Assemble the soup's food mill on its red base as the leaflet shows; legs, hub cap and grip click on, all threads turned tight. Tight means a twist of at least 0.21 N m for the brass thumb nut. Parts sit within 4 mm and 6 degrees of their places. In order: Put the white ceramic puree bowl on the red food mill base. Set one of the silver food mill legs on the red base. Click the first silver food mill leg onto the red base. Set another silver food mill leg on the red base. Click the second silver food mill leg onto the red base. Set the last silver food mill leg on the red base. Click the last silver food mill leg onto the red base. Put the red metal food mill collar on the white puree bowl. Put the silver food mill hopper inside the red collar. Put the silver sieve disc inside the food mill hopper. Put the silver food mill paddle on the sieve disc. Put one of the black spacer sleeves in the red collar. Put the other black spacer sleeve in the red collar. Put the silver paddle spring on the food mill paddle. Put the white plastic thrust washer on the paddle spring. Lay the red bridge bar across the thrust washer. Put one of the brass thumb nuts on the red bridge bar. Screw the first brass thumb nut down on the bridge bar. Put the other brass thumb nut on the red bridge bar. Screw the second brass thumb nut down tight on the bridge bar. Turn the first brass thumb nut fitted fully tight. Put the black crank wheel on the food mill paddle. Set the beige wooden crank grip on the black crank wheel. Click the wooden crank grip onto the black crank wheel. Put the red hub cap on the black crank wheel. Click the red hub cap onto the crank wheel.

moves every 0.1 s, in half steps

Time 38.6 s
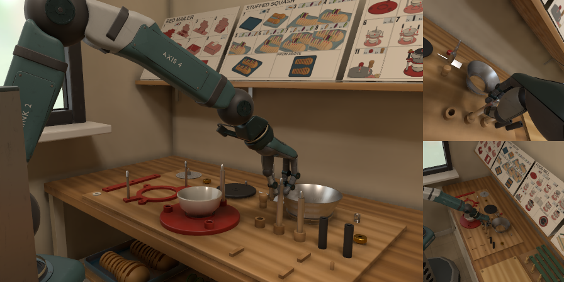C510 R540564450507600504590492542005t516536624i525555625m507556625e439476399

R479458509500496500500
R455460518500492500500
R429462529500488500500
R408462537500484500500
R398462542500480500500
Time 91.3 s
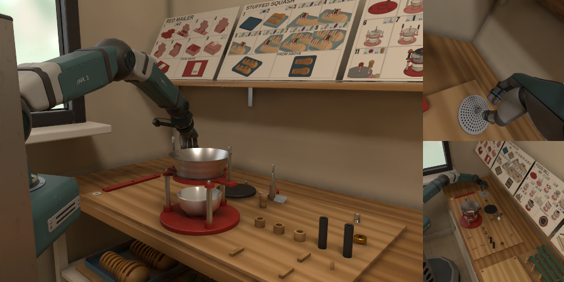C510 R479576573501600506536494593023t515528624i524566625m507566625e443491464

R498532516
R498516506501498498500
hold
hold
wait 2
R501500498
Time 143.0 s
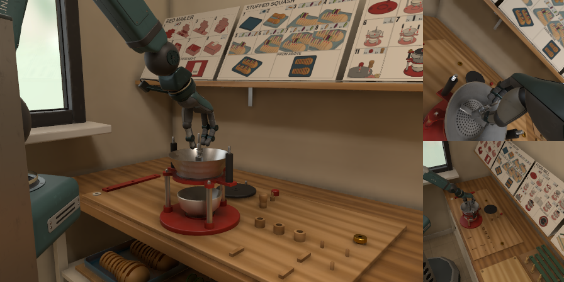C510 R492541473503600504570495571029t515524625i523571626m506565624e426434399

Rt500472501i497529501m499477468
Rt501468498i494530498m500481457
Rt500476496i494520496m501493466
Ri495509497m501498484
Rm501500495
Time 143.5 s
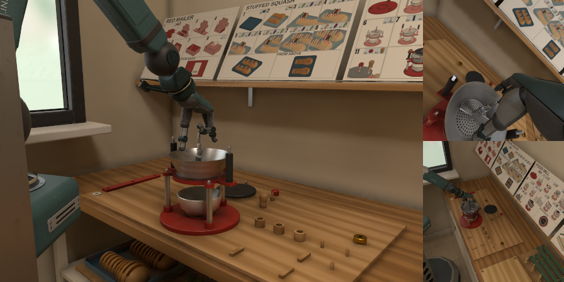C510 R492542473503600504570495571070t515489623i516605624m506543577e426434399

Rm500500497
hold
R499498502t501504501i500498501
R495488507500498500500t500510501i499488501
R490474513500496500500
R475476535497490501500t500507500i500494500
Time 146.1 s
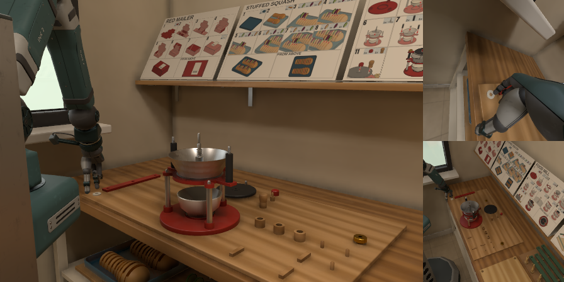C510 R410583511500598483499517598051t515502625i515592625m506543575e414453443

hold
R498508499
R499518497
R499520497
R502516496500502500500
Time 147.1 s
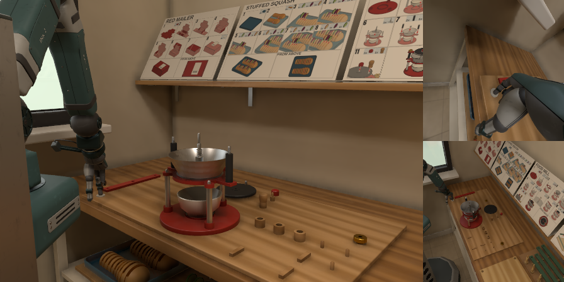C510 R413587507499599483502517599051t515502625i515592625m506543575e416453444

R529500473500508500500
R525500478
R518500484498504499500
R510500491
hold
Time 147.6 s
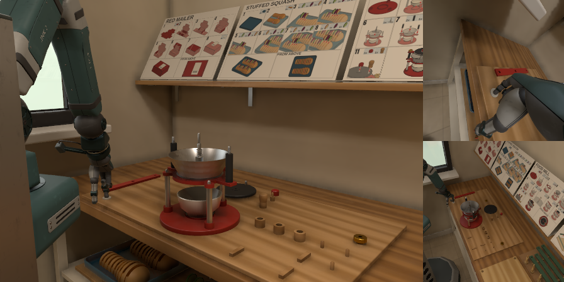C510 R419587501499598483507517598051t515502625i515592625m506543575e419451442

hold
hold
hold
R500498500t500502499i500496496
R500484500t501507494i501487483
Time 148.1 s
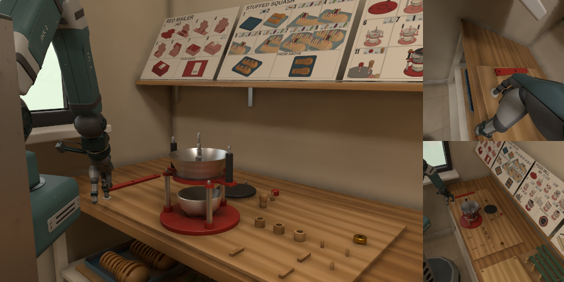C510 R419587501499598483507517598050t515502625i515590625m506543575e419451441

R502468501t500511487i501487483
R501446503502500501500t500511484i501490488
R502434510506500500500t500509487i500497496
R503442523512500498500i500497499
R503464534515500500500i500498500
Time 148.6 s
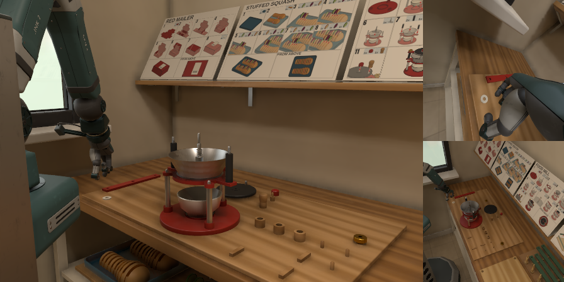C510 R420573503499599488508513599026t516518607i516575608m506543575e418445432

R503496538518500499500t500502499i500499500m500500499
R503526534516500498500t500504499i500497499m500500498
R503552525511500500500t501500500i500499500m500500499
R500566515506500500500t501502500i501497499m500500499
R501556507504500500500t500499500i500499500m500500501
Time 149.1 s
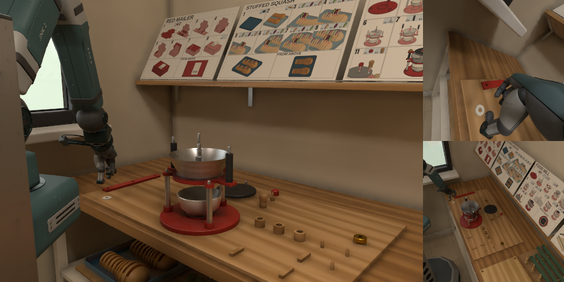C510 R420582512500600499508501600023t517520606i517572607m506543573e419451441

R502540501t500501500i500501500
R501520498
hold
hold
Rt500499500
R500502500
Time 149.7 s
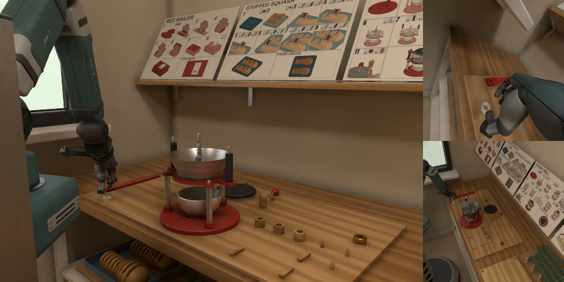C510 R421587512500600500508500600022t516521606i517573607m506543574e419455445

R500514500
R503526499
R503530499
R500526500
R500514500
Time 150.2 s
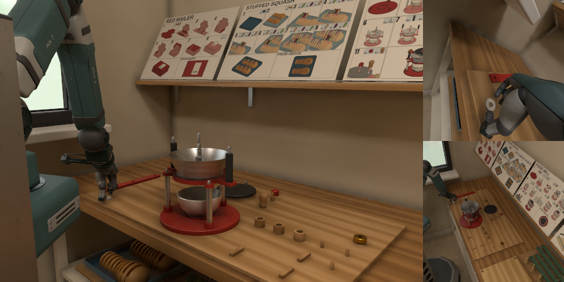C510 R421592512500600500508500600023t516520606i517573607m506543574e420459449

R500504500
hold
hold
Rt500505500i500496500
hold
Rt501504500i501496500
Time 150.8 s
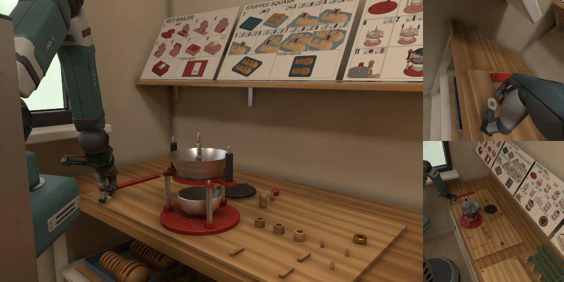C510 R421593511500600500508500600018t516524606i517570607m506543574e420459450

Rt501502500i501496500
Rt501502500i501496500
Rt499497500i500496500
Rt499496500i500496500
Ri500496500
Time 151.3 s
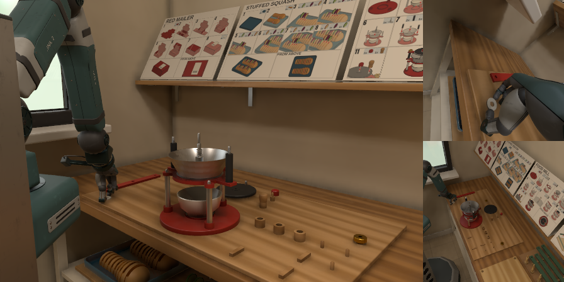C510 R421593511500600500508500600015t517524606i518565607m506543574e420459450

Ri500496500
Ri500496500
Ri500496500
Ri500496500
Ri500495500
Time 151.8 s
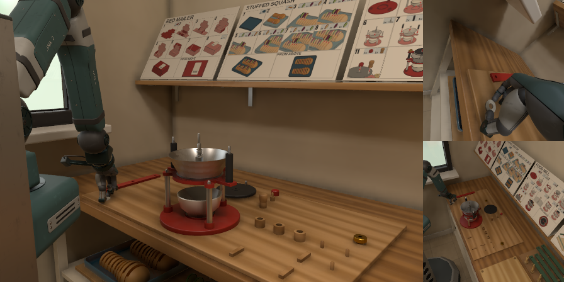C510 R421593511500600500508500600014t516522606i518559608m506543574e420459450

Ri500495500
Rt500501500i500500499
R500502500t500504499i500499498m500500498
Rt501505499i501498498m500500497
R500502500t501503499m500500497
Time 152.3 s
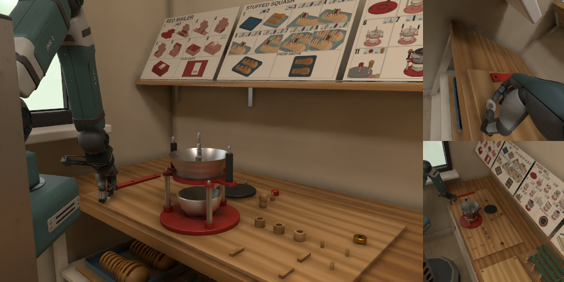C510 R421593511500600500508500600013t517524607i518559608m506543572e420459450

Rm500500497
Rm500500497
Rm500500497
hold
Rm500500497
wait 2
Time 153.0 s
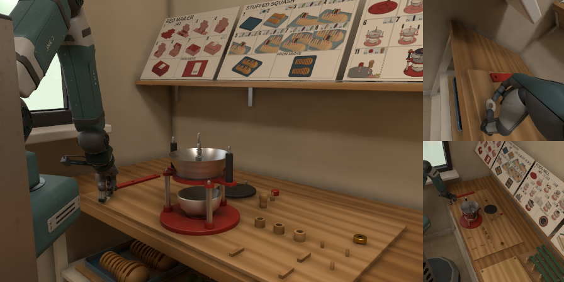C510 R421593512500600500508500600013t517524607i519559608m506544567e420459450

Rm500501498
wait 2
R502496501
R500488500
R500482500
R501480498
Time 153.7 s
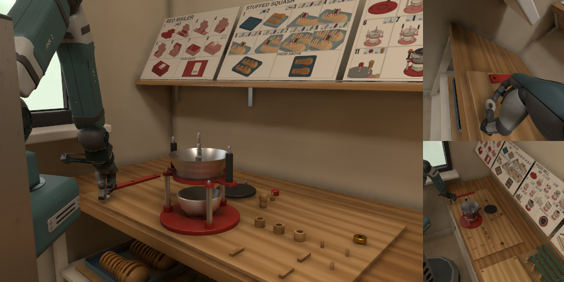C510 R421592512500600500508500600013t517524607i519560608m506545564e420458448

R503470499
R508456497500502500500
R525438487500506500500
R542424477500510500500
R562418465500516500500
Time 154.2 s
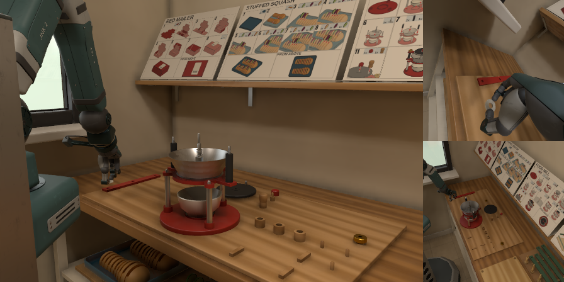C510 R424579510500600500511500599013t517524607i519560608m506545564e421448437

R575420460500520500500
R581422456498522499500
R584424455498522499500
R586424456498522499500
R586422456498522499500
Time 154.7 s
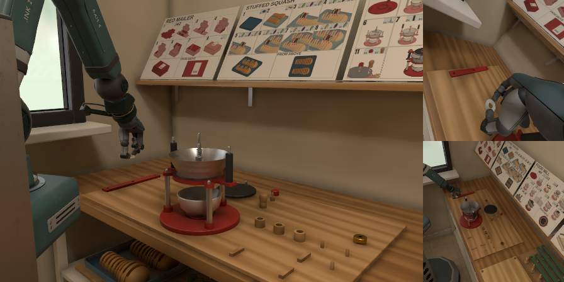C510 R446556497500600500532500595013t517524607i519560608m506545564e423437414

R586424456500524500500
R589426453500524500500
R592430452498524499500
R597436450498526499500
R600448447498528499500
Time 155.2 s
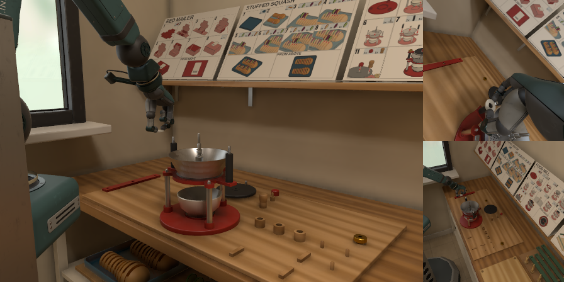C510 R469536485499600500553500585013t517524607i519559608m506545564e420433397

R603462446499528497500
R598480448499526497500
R587496454498522499500
R561514467498516499500
R534526482
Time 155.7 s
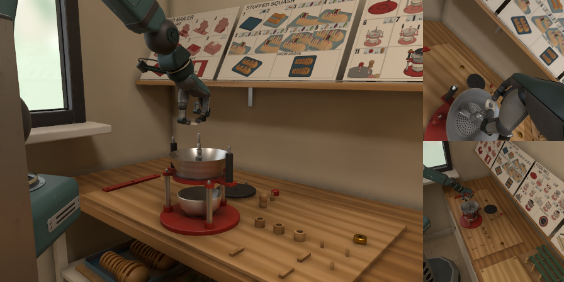C510 R491532473499600500569501572013t517524607i519559608m506545564e422433396

R515520491
R507506494501502498500
R503500497
R503500499500500500500
R502502501
